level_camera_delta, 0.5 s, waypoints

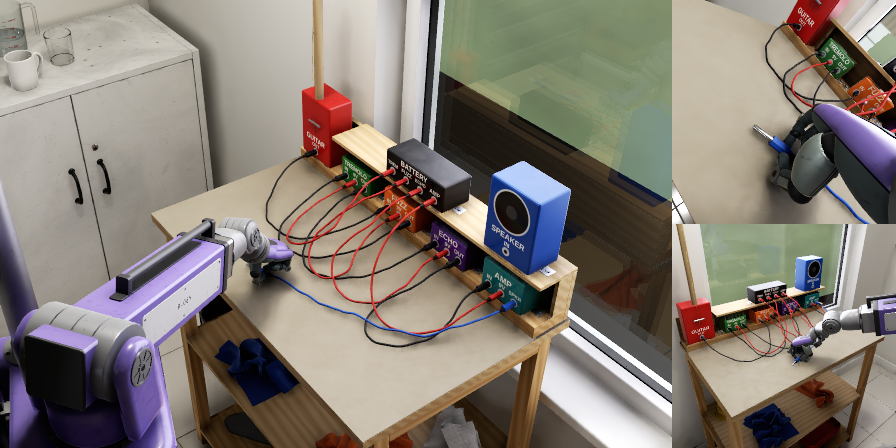R -152 1218 1409, -3 100 2, 52 0 86, 0, tips 18 36 103, 19 60 104, 7 33 74, -8 29 67, -17 31 59. Base. Camera 2053, 0 61 80, 100 0 0

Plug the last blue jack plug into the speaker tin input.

R507473500500503500500t503525483i505477483m500500497r500500496l501500498 B500500500
